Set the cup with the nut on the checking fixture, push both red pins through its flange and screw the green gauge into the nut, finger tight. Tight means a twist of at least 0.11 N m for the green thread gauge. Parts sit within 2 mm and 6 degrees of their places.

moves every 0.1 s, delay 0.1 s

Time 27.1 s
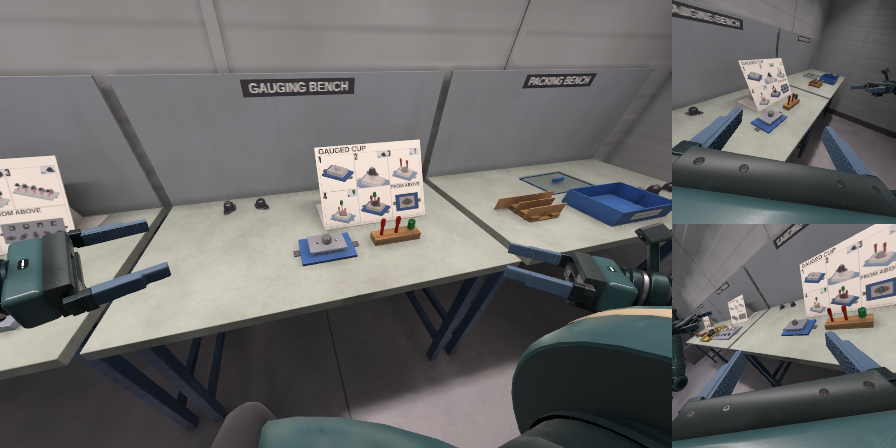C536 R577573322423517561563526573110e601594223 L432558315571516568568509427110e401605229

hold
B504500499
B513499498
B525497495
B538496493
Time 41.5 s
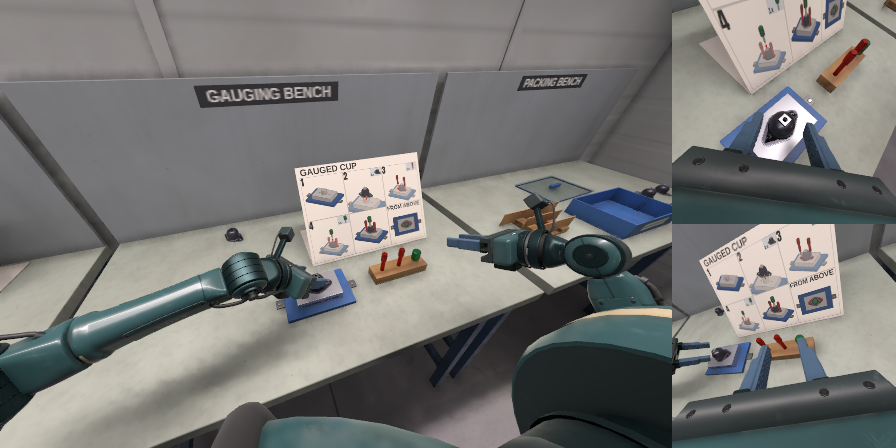C536 R568587351449549571586520548036e594606254 L486611343544570556579499439056e399572271

R493501505498501499500e492505512 L496496496
R496501504499501498500 L496496496
R495502505499501498500 L496496497500499500500
R495502506499501499500e495502508 L496496497
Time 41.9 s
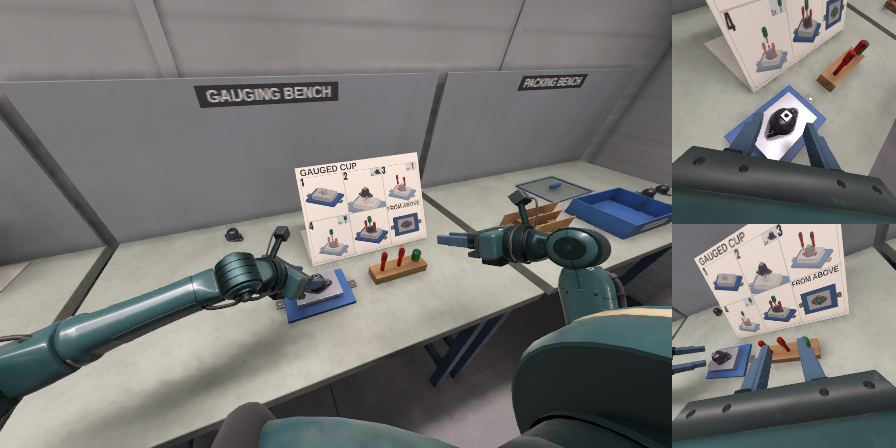C536 R565587353450552570586520547036e592608258 L485609341543570557580499440056e397572270

R495502506499502499500e492503510 L496495496
R495502505498502499500e491504509 L496495496
R496502505498501498500e490504510 L496496496500499500500
R496502505499501498500e487505511 L496496497
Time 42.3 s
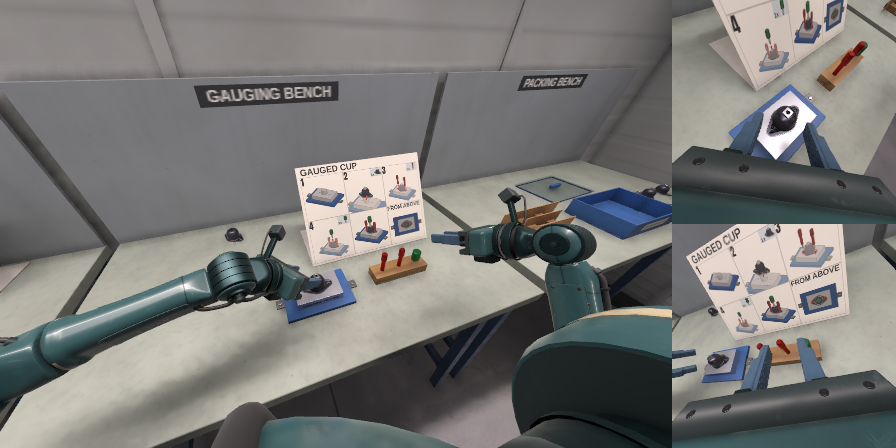C536 R563588355453554570588519544036e590609261 L483607340543570557580499441056e395571269

R495502505499502498500e485506512 L496496496
R484505510496504496500e463511526 L486492489500498500500
R469508518493508493500e436513541 L472487478500495500500
R458509518491510490500e424508541 L463484471500493500500e470488472
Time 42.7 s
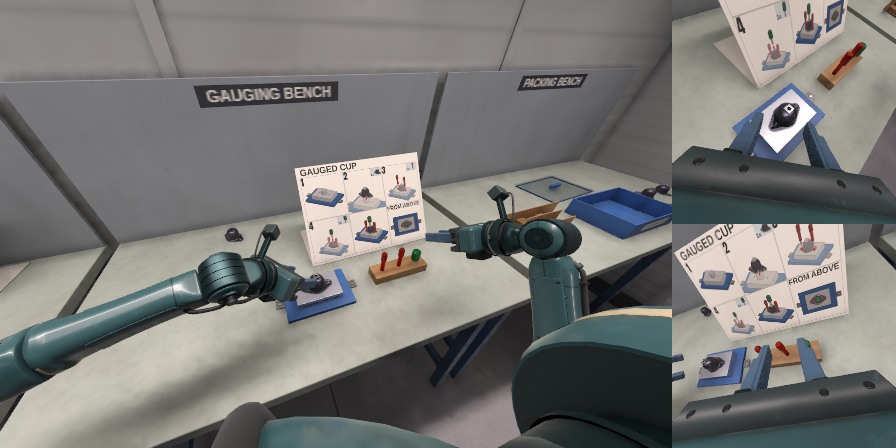C536 R557590359459560569590516539036e572613273 L478604336541570558582499443056e389569264

R456509511490511489500e427501530 L461484470500493500500
R462512503490511489500e436498515 L463483470500493501500
R469516497490511489500e446497503 L463483470499493501500
R477520492493509491500e455500490 L465484472499494500500
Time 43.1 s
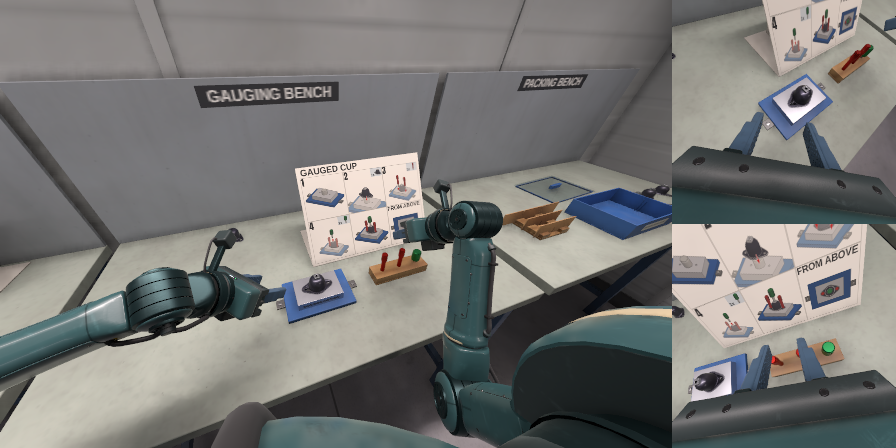C536 R540595363480574564597506524036e545613281 L462597323534570562588500452056e377563249

R486524489496506494500e468504478 L470487476500497500500
R494519491e484504480 L482492485
R498509496 L493496494
hold
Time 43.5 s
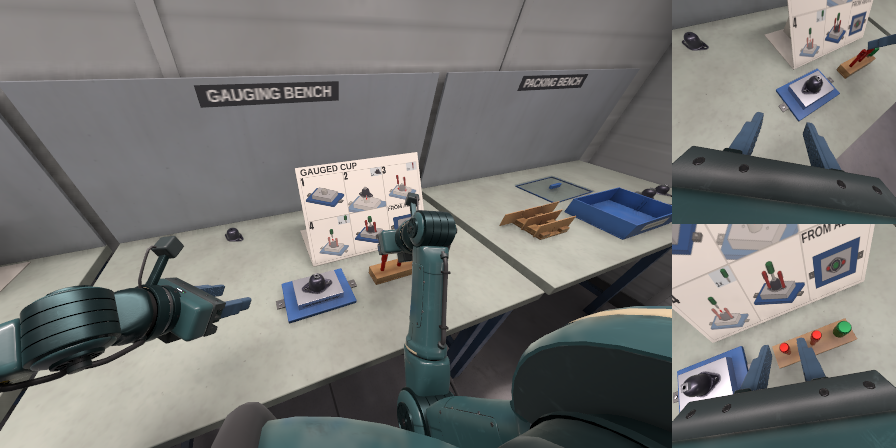C536 R534603359490579561599500516036e536614274 L451592315531570564590500456056e371559239

hold
R500501500499493500500e498499502
R501501501500485500500e497497505
R500501502500482500500
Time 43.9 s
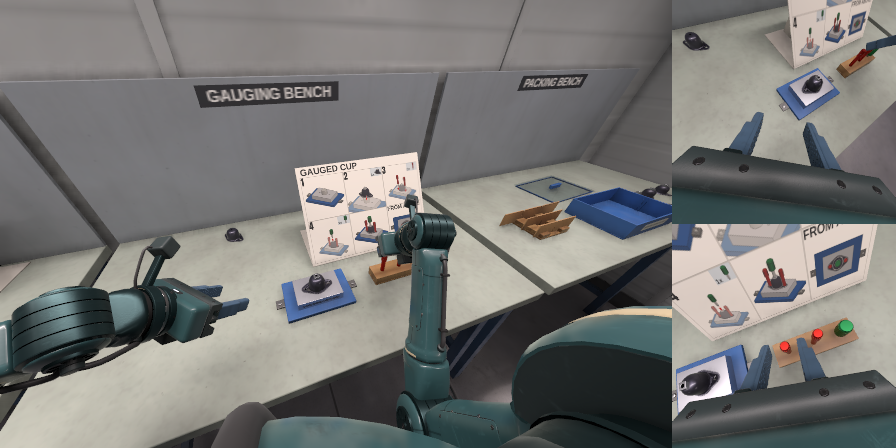C536 R534603359485579560597500523036e535614275 L451592315531571563590500456056e371559239

R500501502500482499500
R500501501500482499500
R500501501500481500500
R500502500500481500500
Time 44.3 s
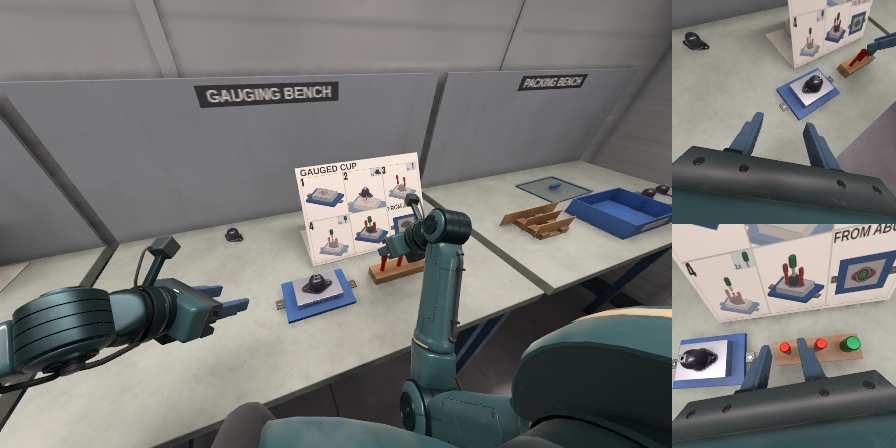C536 R534604360470579554587500549036e540613279 L451592315531571563590500456056e371559239

R501501500500483500500e520499509
R501500500500489500500
hold
hold
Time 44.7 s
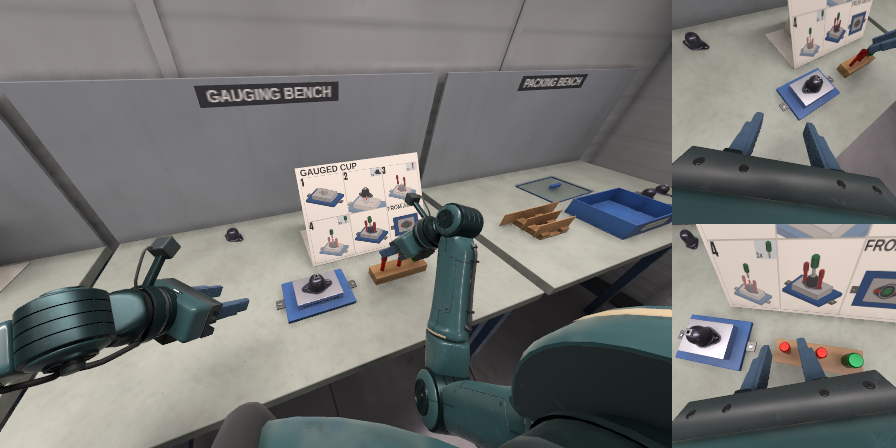C536 R534604360460579546576500565036e545613282 L451592315531571563590500456056e371559239

hold
R497510503
R495518505499501500494
R495519505
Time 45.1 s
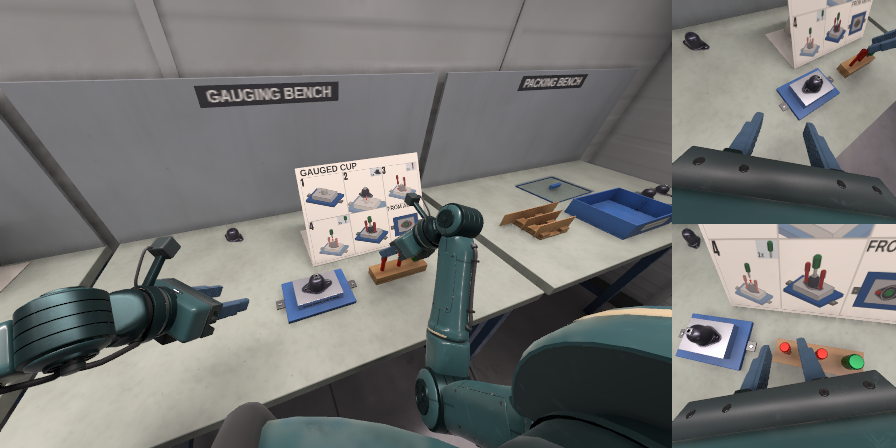C536 R533607361460579546576500565036e545614280 L451592315531571563590500456056e371559239

R496514504
R498510502
R499506501
R500504501
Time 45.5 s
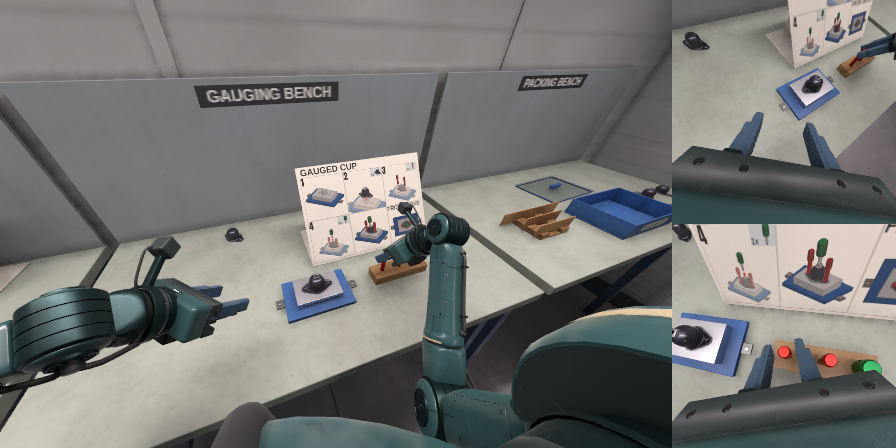C536 R532612362460579546576501565030e544614278 L451592315531571563590500456056e371559239

hold
hold
R500500499500500500470
hold
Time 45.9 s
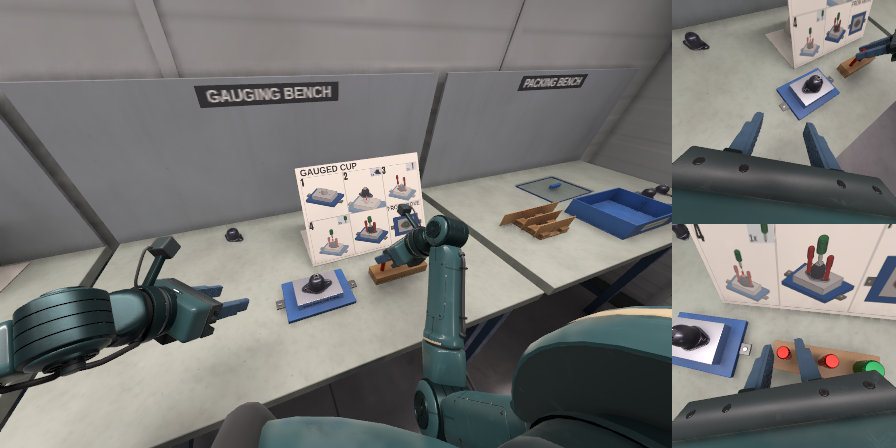C536 R532613362460579546576501565029e544614278 L451592315531571563590500456056e371559239

hold
hold
hold
hold
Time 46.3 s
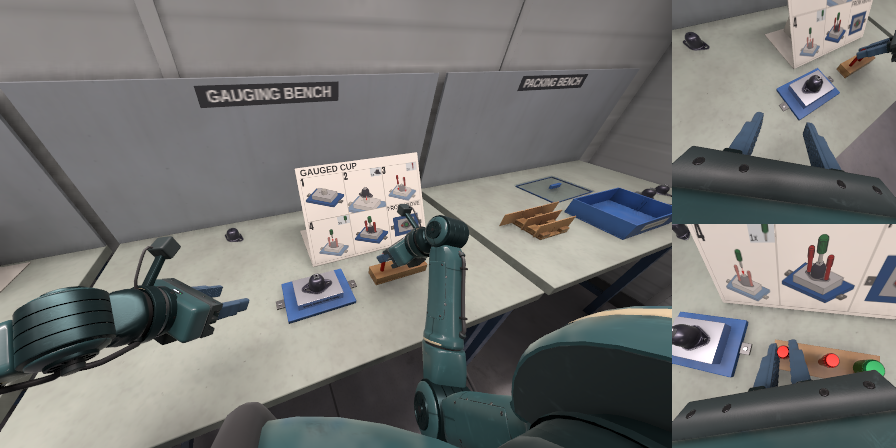C536 R532613362460579546576501565014e544614278 L451592315531571563590500456056e371559239

R500486500e504497510
R498472500
R490462497500498500500 L500500500
R480462492500495500500
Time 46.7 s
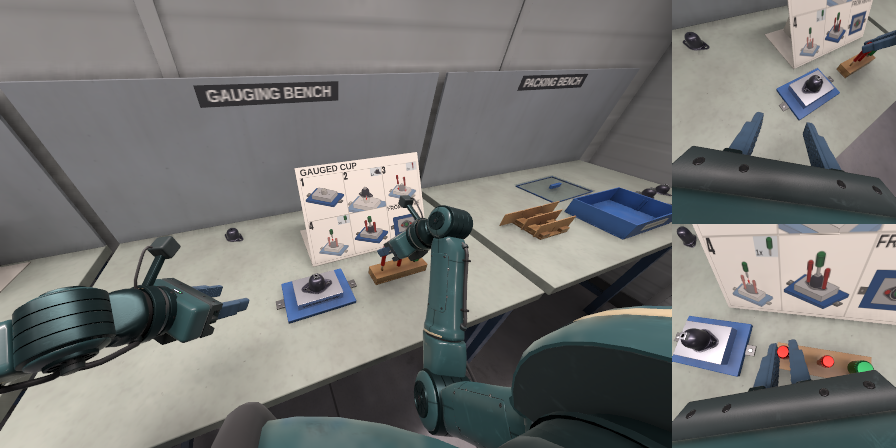C536 R530603362460579546576501566014e544612284 L451592315531571563590500456056e371559239

R466473487500492500500
R454485484499488500500e490496505
R449492483499487500500e496498502
R450494482500486500500e495498501
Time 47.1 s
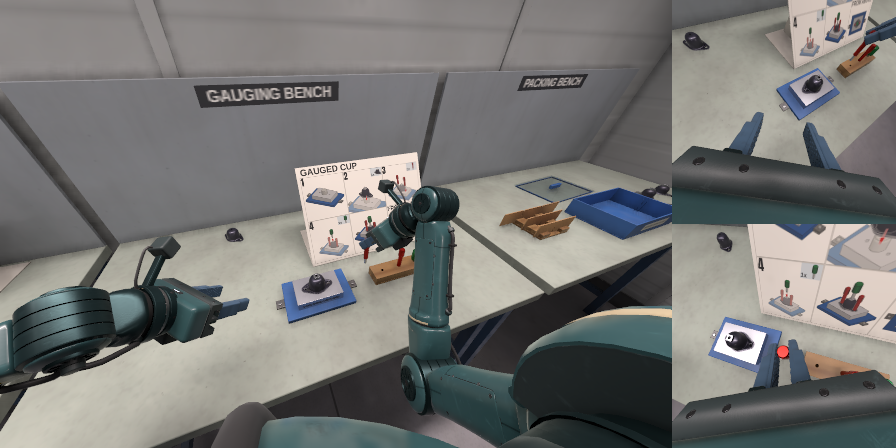C536 R513595356454580539565501576014e540610288 L452592315531571563590500456056e371559239

R449494481500486501500e489497501
R449493481500486501500e485496502
R449493481500486500500e481494502
R451496482500487500500e480494500
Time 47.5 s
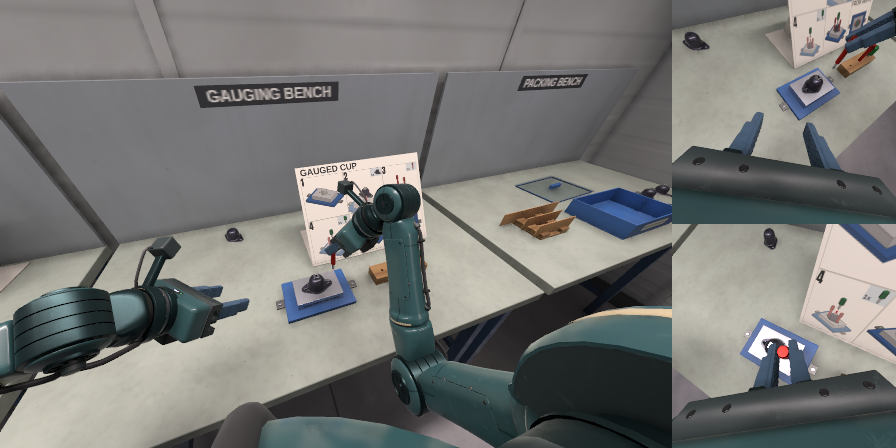C536 R491592348447580529548500588014e534608288 L451592315531571563590500456056e371559239

R458508484500488500500e486499494
R468520488500489501500
R483527493500493501500
R494527498
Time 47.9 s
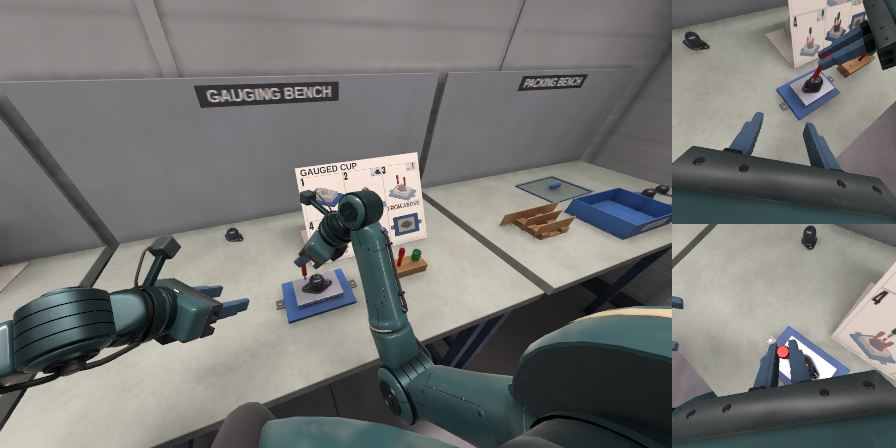C536 R478599343443579520534501594014e531609284 L452592315531571563590500456056e371559239

R500518500
hold
hold
hold
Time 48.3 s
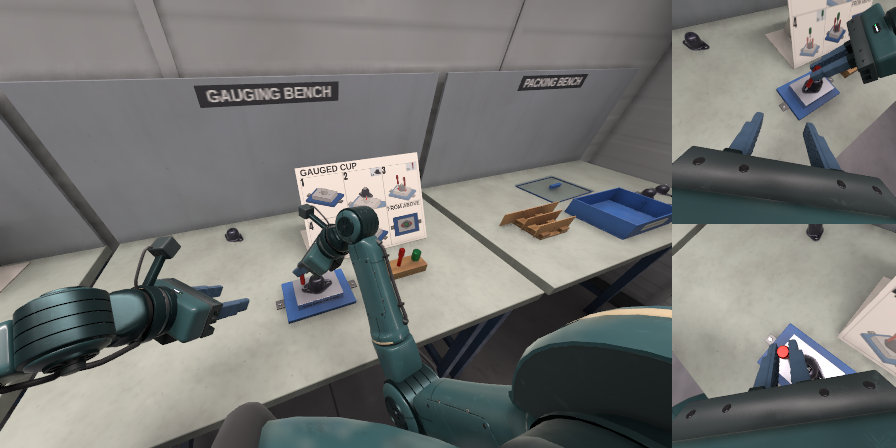C536 R477603343443579520534501594014e532611281 L451592315531571563590500456056e371559239

hold
hold
hold
R500499501
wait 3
R501503501
R502506502
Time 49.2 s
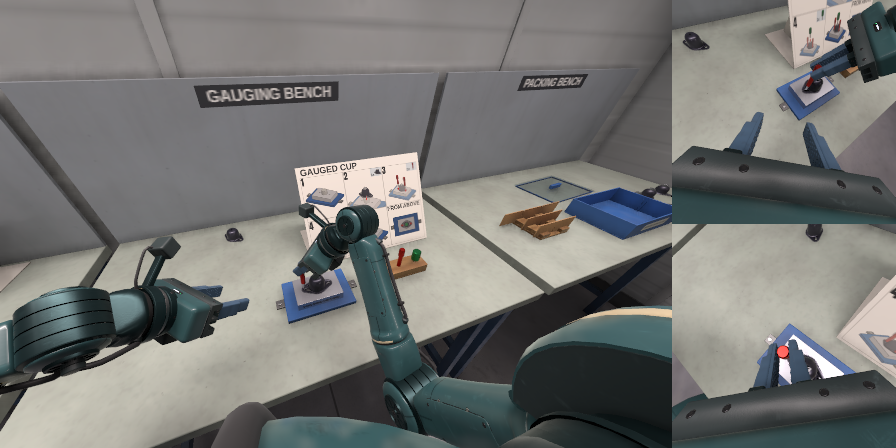C536 R477603343443579520534501594014e532611282 L451592315531571563590500456056e371559239

R502508501
R502508500
R501508500
R500507500
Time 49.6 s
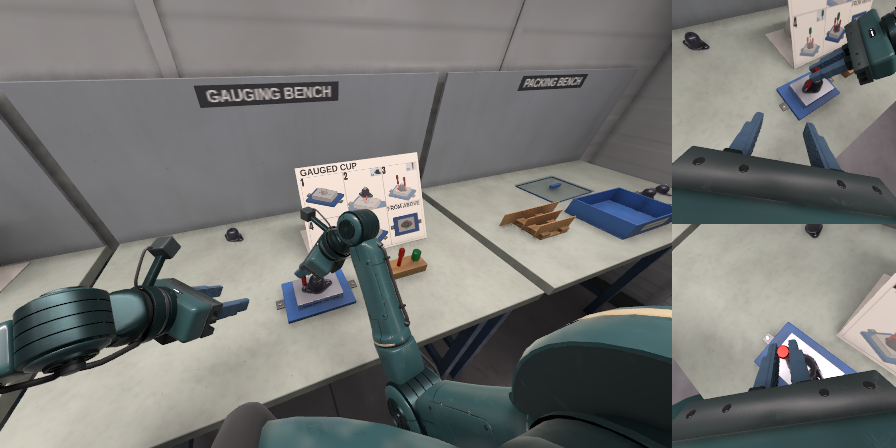C536 R478606343443579520534501594014e533612280 L451592315531571563590500456056e371559239

R500505500
hold
R500500500
hold
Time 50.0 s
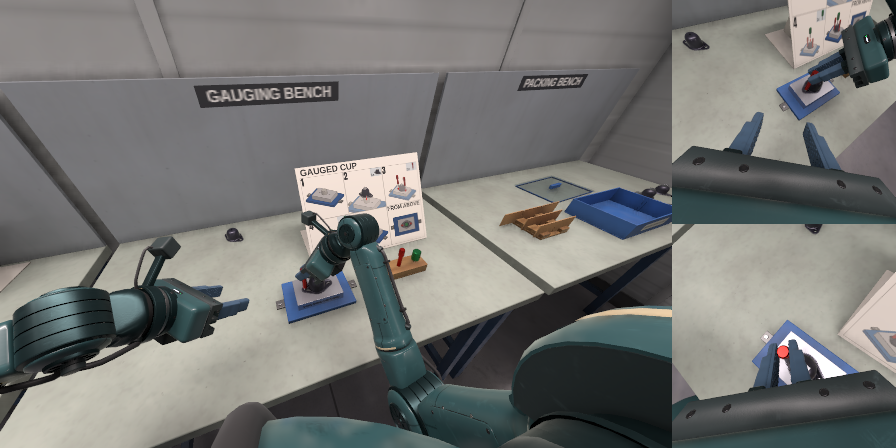C536 R478608343443579520534501594014e534612279 L451592315531571563590500456056e371559239

R500500500
R500503500
R500507500
R500509500
R500507500
R500504500
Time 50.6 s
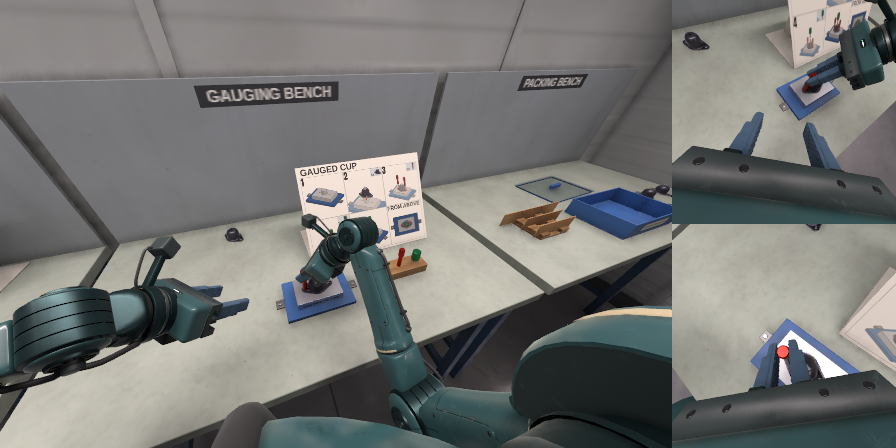C536 R478610343443579520534501594014e534613278 L451592315531571563590500456056e371559239

hold
hold
R500504500499500499512
hold
hold
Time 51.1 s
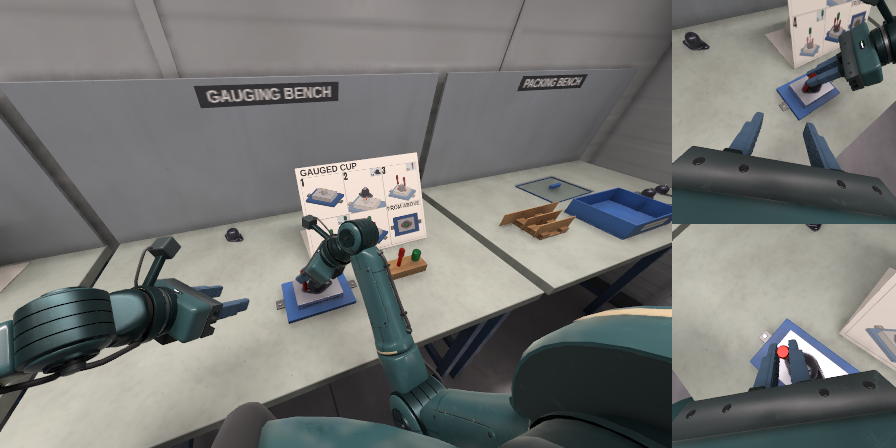C536 R478611343443580520534501594022e534613278 L451592315531571563590500456056e371559239

hold
R503491499
R507478498e501496510
R516470499500502500500
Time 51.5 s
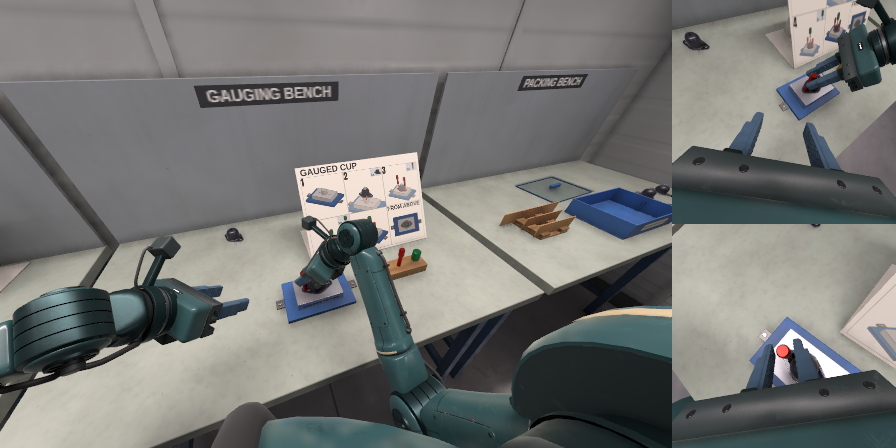C536 R479609343443580520534501594026e534612279 L451592315531571563590500456056e371559239

R527471502500505500500
R536480508500509500510
R543492514500513500500
R548499517500515500500
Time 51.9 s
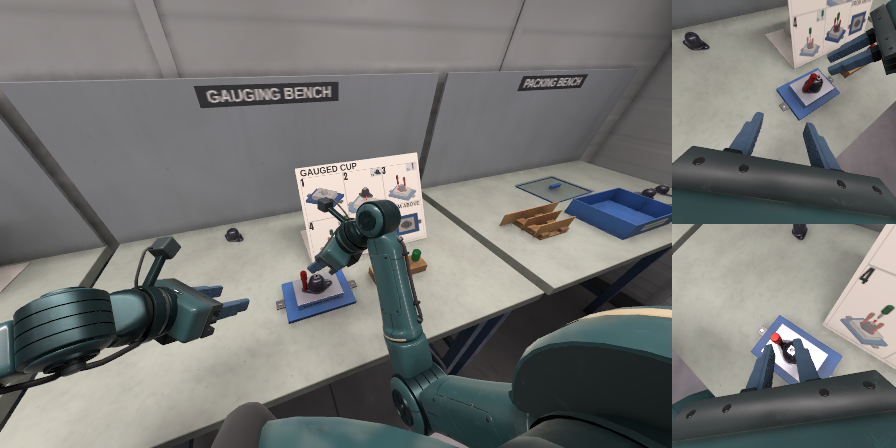C536 R492599345445579526543501590036e537611283 L451593315531571563590500456056e371559239

R549502518500515500500e520504499
R549502518501515500500e520503500
R549502519501516500500e519503500
R549502518500516500500
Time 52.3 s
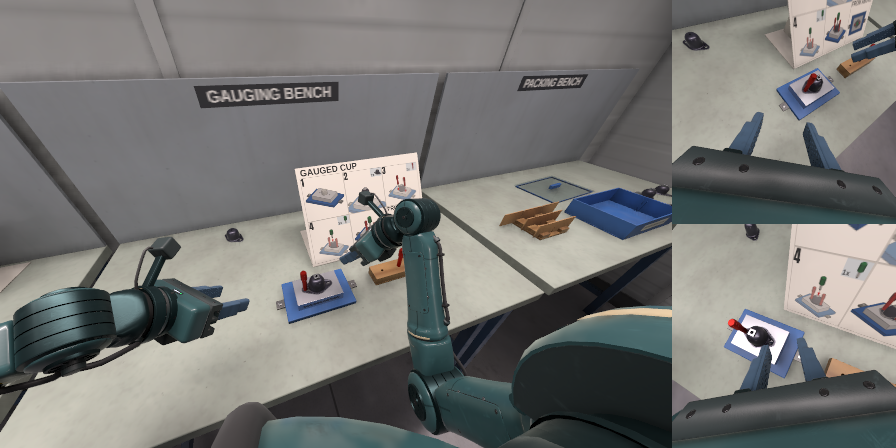C536 R512599353452579538563500578036e545613283 L451592315531571563590500456056e371559239

R549502518500515500500
R550502518500515500500
R550502518500515500500
R545505516501512499500e518499501
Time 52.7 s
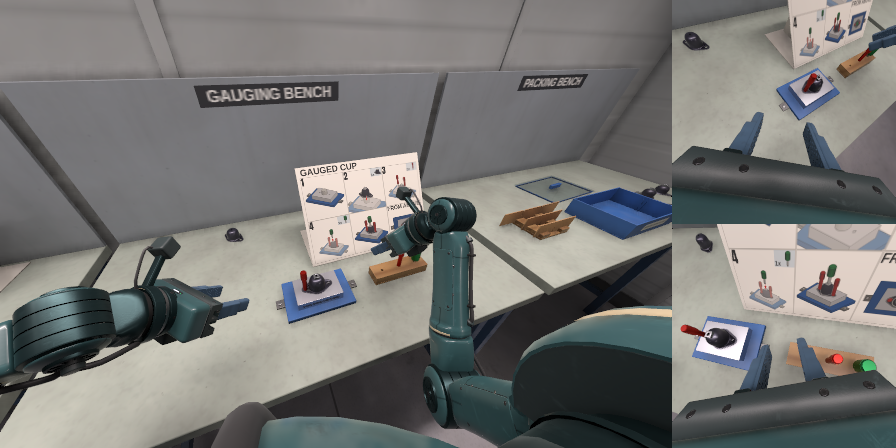C536 R534600360461579548578501562036e551612284 L451592315531571563590500456056e371559239

R535511512
R524512507
R511506503500500500500
hold
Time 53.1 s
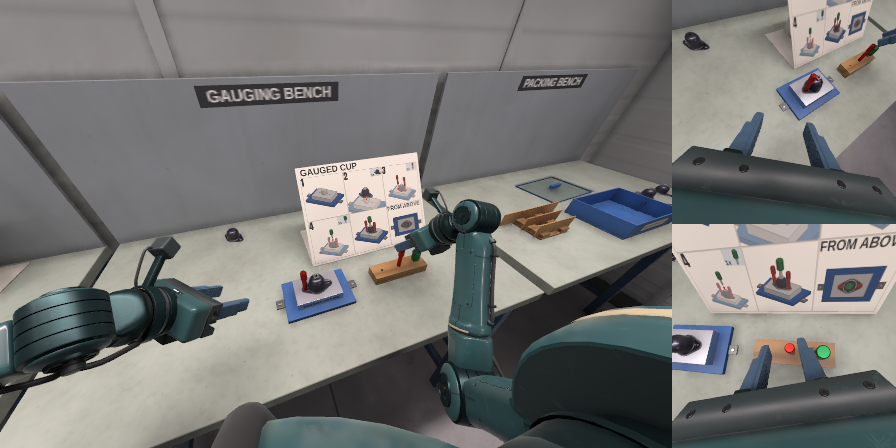C536 R547604364465579551583500556036e557613283 L451592315531571563590500456056e371559239

hold
hold
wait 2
R499501500
hold
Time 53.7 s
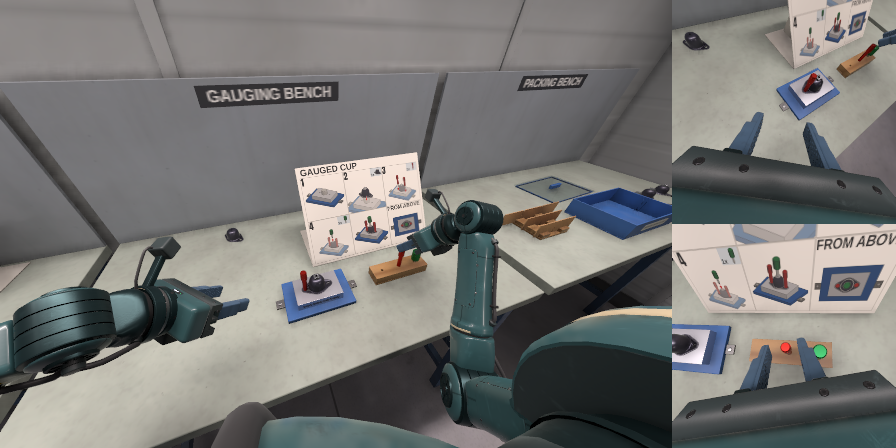C536 R547604364466579551583500556036e557613283 L451592315531571563590500456056e371559239

hold
hold
R498509503
R496518505499501500494
R496519506
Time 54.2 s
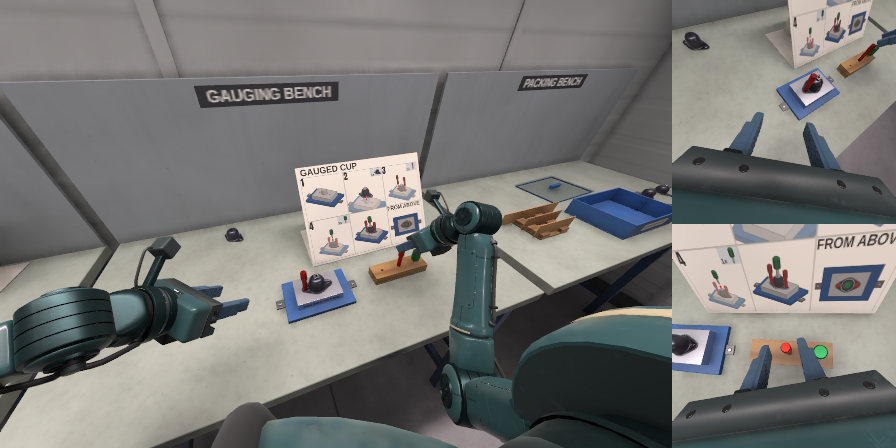C536 R546607365466579551583500556036e556613282 L451592315531571563590500456056e371559239

R497515504
R499511502
R500508501
hold
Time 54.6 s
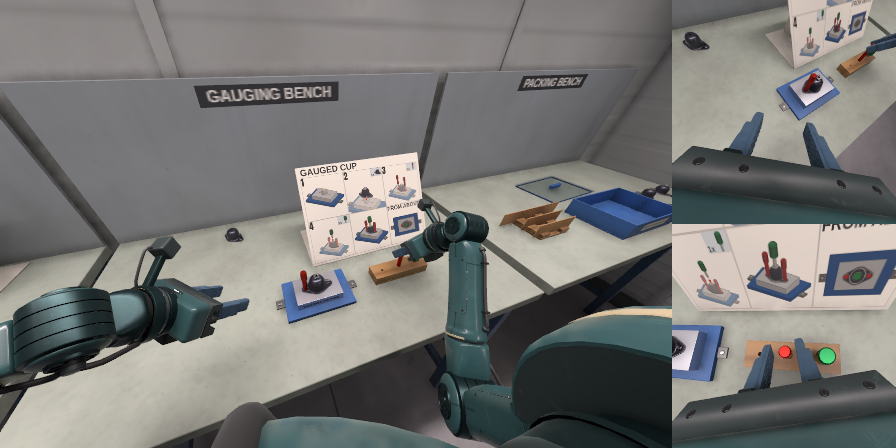C536 R545613367466579551583500555030e555614279 L451592315531571563590500456056e371559239

R500501500
R500500500500500500470
hold
hold
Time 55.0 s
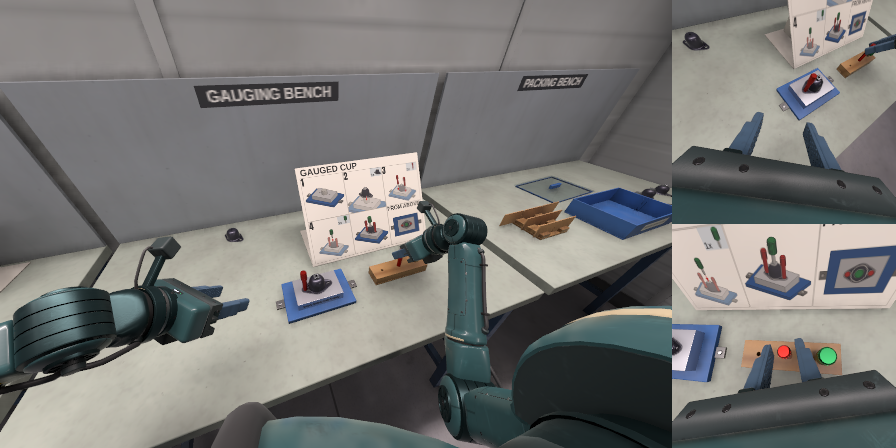C536 R545613367466579551583501555023e555614279 L451592315531571563590500456056e371559239

hold
hold
hold
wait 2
R500486500
